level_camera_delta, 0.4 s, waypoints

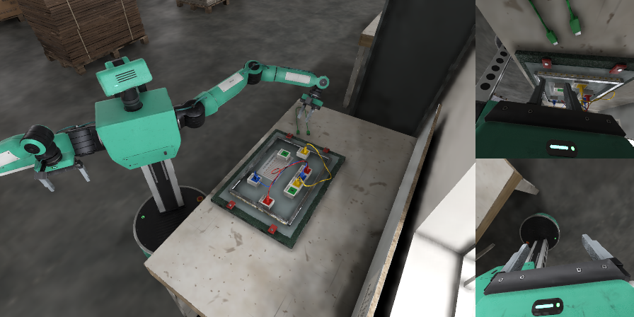R -632 753 623, 0 100 0, -93 0 -36, 110. L 335 943 1211, -42 80 -43, 71 0 -70, 38. Base. Camera 1053, -2 72 69, 100 3 0

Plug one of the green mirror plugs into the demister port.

R500500500 L496540532483453511500 B500500500
